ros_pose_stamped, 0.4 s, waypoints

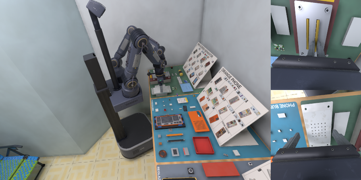R 311 -228 76, 0 0 -100, 42 91 0, 106. L 453 -29 89, 0 0 -100, 41 91 0, 7. Base. Camera -142 -1081 766, 21 79 -57, 91 -37 -19
right_pose: {position: {x: 0.3111, y: -0.2281, z: 0.0760}, orientation: {x: 0.213, y: 0.977, z: 0.000, w: 0.000}}
right_gripper: {position: 0.1056}
left_pose: {position: {x: 0.4528, y: -0.0291, z: 0.0887}, orientation: {x: -0.210, y: -0.978, z: -0.001, w: 0.001}}
left_gripper: {position: 0.0066}
base: {forward: 0.0000, left: 0.0000, turn_left: 0.000}

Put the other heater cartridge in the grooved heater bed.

right_pose: {position: {x: 0.3112, y: -0.2283, z: 0.0760}, orientation: {x: 0.213, y: 0.977, z: 0.000, w: 0.000}}
left_pose: {position: {x: 0.4528, y: -0.0294, z: 0.0850}, orientation: {x: -0.209, y: -0.978, z: -0.001, w: 0.001}}
left_gripper: {position: 0.0000}
